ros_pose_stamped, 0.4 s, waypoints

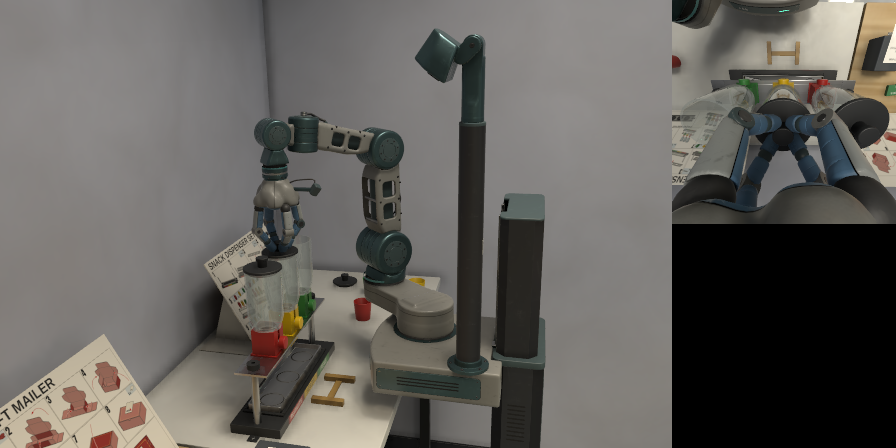R 392 98 382, 0 1 -100, 69 72 0, 17, tips 0 -18 156, 16 0 156, 0 18 157, -20 0 156. Base. Camera -183 1470 851, 29 -92 -28, -96 -29 -4
pose: {position: {x: 0.3920, y: 0.0977, z: 0.3815}, orientation: {x: -0.371, y: -0.929, z: -0.003, w: 0.003}}
gripper: {position: 0.0170}
thumb: {thumb_x: 0.0000, thumb_y: -0.0179, thumb_z: 0.1563}
index: {index_x: 0.0162, index_y: 0.0000, index_z: 0.1565}
middle: {middle_x: 0.0000, middle_y: 0.0181, middle_z: 0.1567}
ring: {ring_x: -0.0204, ring_y: 0.0000, ring_z: 0.1565}
base: {forward: 0.0000, left: 0.0000, turn_left: 0.000}

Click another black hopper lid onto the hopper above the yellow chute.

pose: {position: {x: 0.3918, y: 0.0975, z: 0.3823}, orientation: {x: -0.377, y: -0.926, z: -0.003, w: -0.002}}
gripper: {position: 0.0420}
thumb: {thumb_x: 0.0000, thumb_y: -0.0322, thumb_z: 0.1569}
index: {index_x: 0.0328, index_y: 0.0000, index_z: 0.1568}
middle: {middle_x: 0.0000, middle_y: 0.0327, middle_z: 0.1569}
ring: {ring_x: -0.0345, ring_y: 0.0000, ring_z: 0.1570}
base: {forward: -0.0001, left: 0.0000, turn_left: 0.001}
